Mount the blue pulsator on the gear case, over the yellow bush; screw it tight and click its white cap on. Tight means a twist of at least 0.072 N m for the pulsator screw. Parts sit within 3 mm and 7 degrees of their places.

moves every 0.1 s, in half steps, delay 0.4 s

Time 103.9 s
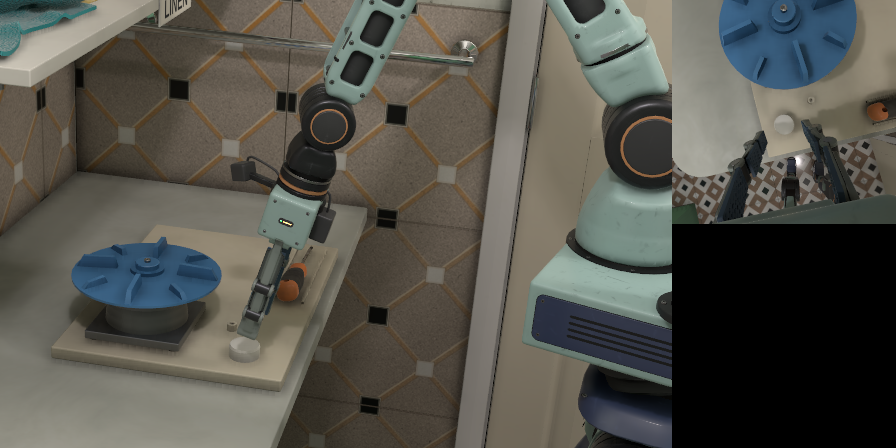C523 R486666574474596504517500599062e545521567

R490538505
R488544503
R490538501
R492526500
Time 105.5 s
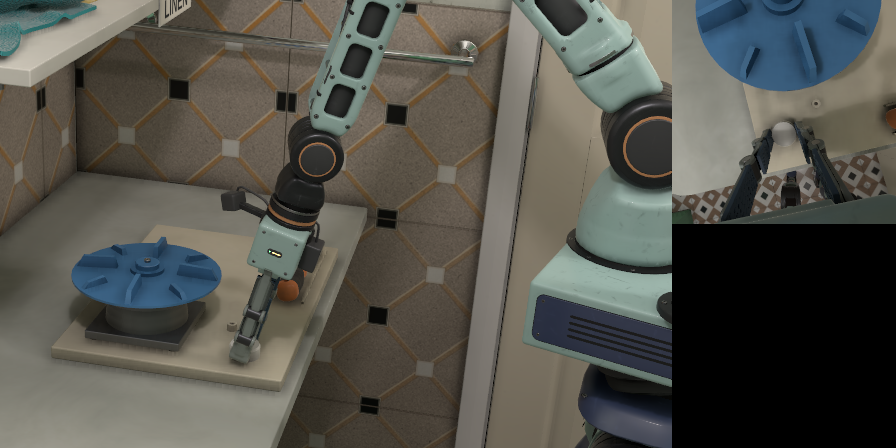C523 R483677575474596505517500598039e535529567

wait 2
R502480500
R506458500
R516432497
R520416497
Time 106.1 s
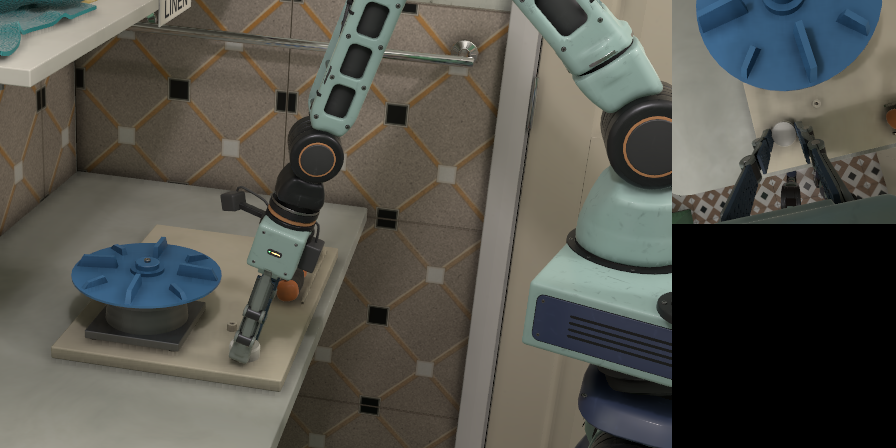C523 R483677575474596505517500598039e535529567

R508412504
R489418511500502498500
R455438523
R428458534500502500500
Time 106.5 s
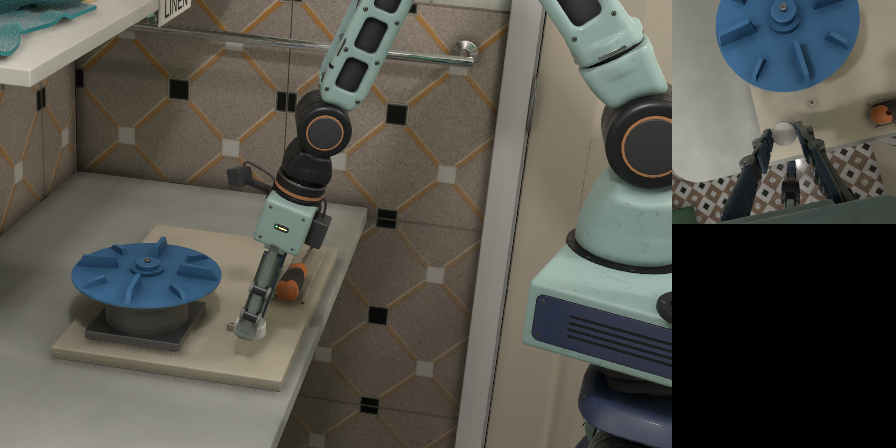C523 R485666575474596505517500598039e543523567

R414474541500504500500
R410482539
R410486539500502502500
R412490539500504502500
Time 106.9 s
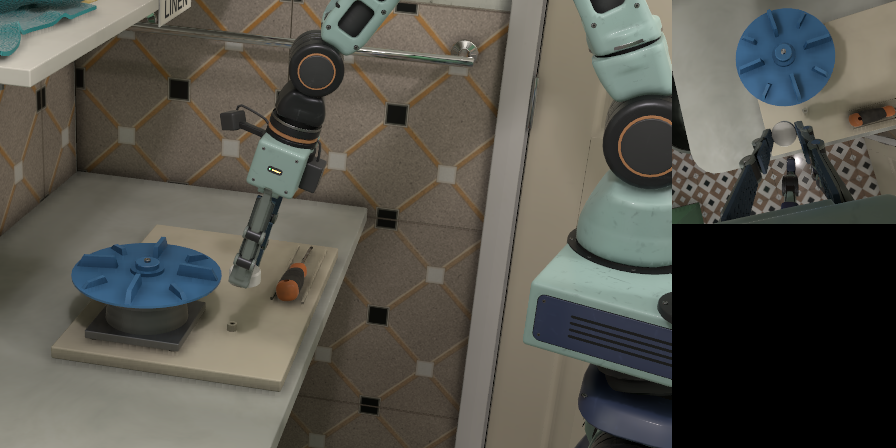C523 R480649578475597505519499598039e555515569

R422504537
R436518530
R461526518
R484526507
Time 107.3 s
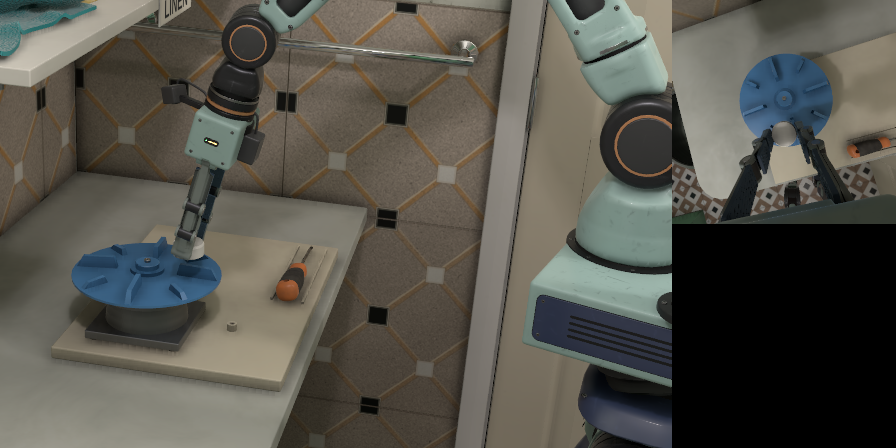C523 R463646585475597505520500598039e546521574

R498516502
R500506500
hold
R500500500500502500500
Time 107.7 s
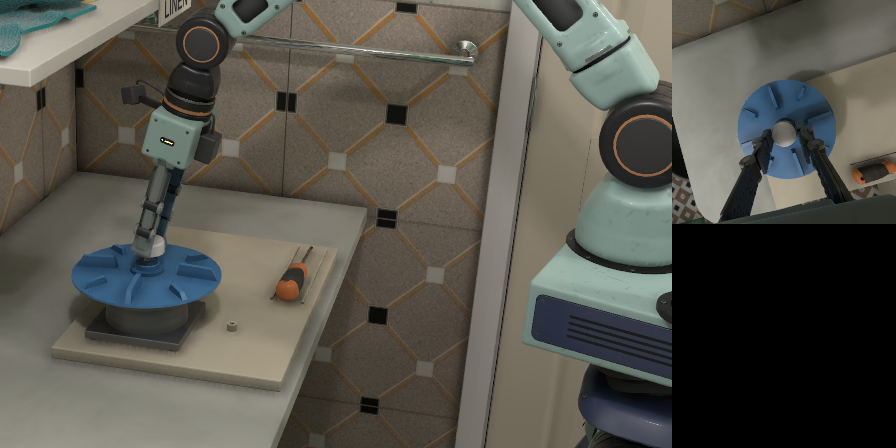C523 R448649592475597506522500598039e537530578

hold
hold
R500506498
R500512498
